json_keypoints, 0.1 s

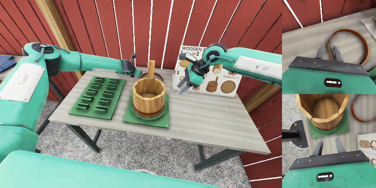R 554 -124 989, 0 37 -93, 100 -1 -1, 44. L 817 126 861, 66 -34 -67, -51 -86 -6, 30. Base. Camera 131 12 1388, 66 10 -74, 15 -99 0
{"right": {"points": [554.5, -168.5, 1100.6, 522.1, -124.0, 989.3, 585.8, -124.7, 988.7]}, "left": {"points": [738.1, 167.1, 941.2, 804.4, 104.4, 859.5, 830.0, 147.3, 862.7]}, "base": [0.0, 0.0, 0.000]}

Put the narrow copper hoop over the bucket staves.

{"right": {"points": [555.0, -168.8, 1100.2, 522.6, -124.4, 988.9, 586.2, -125.1, 988.3]}, "left": {"points": [753.7, 159.8, 923.9, 820.0, 96.9, 842.1, 845.8, 140.3, 845.3]}, "base": [0.0, 0.1, 0.000]}
